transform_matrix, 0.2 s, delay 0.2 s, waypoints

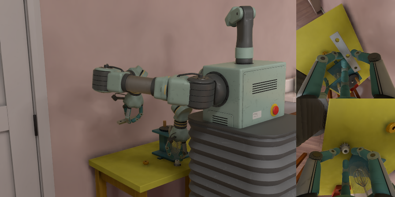R 389 -5 46, 15 -3 -99, 97 -18 16, 33, tips 0 -25 146, 21 12 147, -21 12 147. L 584 118 208, 37 -7 -93, 93 0 37, 17, tips 0 23 147, 10 -9 145, -10 -9 144. Base. Camera -829 1146 661, 76 -62 -20, -63 -77 -3
right matrix: 0.188 0.970 0.154 0.389 0.982 -0.185 -0.033 -0.005 -0.004 0.157 -0.988 0.046; gripper: 0.033; thumb: 0.000 -0.025 0.146; index: 0.021 0.012 0.147; middle: -0.021 0.012 0.147
left matrix: 0.023 0.928 0.373 0.584 0.998 0.002 -0.065 0.118 -0.061 0.374 -0.926 0.208; gripper: 0.017; thumb: 0.000 0.023 0.147; index: 0.010 -0.009 0.145; middle: -0.010 -0.009 0.144
base: 0.000 0.000 0.000

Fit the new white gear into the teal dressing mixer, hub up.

right matrix: 0.188 0.974 0.124 0.391 0.982 -0.186 -0.026 -0.006 -0.003 0.126 -0.992 0.024; gripper: 0.019; thumb: 0.000 -0.018 0.145; index: 0.012 0.008 0.145; middle: -0.012 0.007 0.145
left matrix: 0.023 0.930 0.367 0.584 0.998 0.001 -0.065 0.118 -0.061 0.368 -0.928 0.208; gripper: 0.002; thumb: 0.000 0.014 0.143; index: 0.005 -0.003 0.141; middle: -0.005 -0.003 0.141
